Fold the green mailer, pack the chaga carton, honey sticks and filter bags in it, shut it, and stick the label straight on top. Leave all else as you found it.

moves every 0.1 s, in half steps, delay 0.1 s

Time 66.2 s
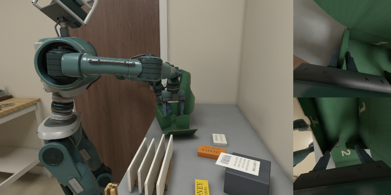C515 R527593488500600500599500511079e498524420 L529606538540592503511498401020e451548586

L502518506e504496499
L501518504503500503497
L501522504
L501530502
L501536502
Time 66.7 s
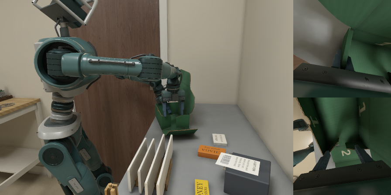C515 R527593488500600500599500511079e498524420 L529608539540592504511500401010e451548586

L501538502
L501536502
hold
hold
R500484494500506500468 L501526502
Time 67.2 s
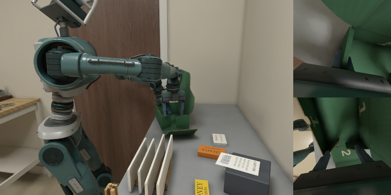C515 R527593488500600500599500511079e498524420 L529609539539592504511500401010e451548585

R501450483500514500500 L500518500
R507446460503536495500
R506474436505556494500e490478424
R506496421507568496500e486488417 Le498506499
R507500419505570496500 L502516499
